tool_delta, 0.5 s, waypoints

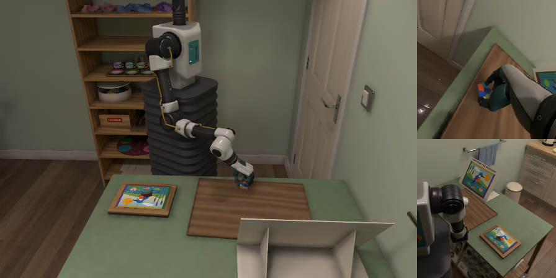R 153 874 1178, 2 100 0, 100 -2 -6, 20, tips 15 22 124, 15 70 126, 6 44 71, -10 40 63, -21 39 56. Base. Camera 898, 0 48 88, 100 1 0

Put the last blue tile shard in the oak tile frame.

R500500487500500500485t500507499i501494499m500500496r500501497l500501497 B500500500
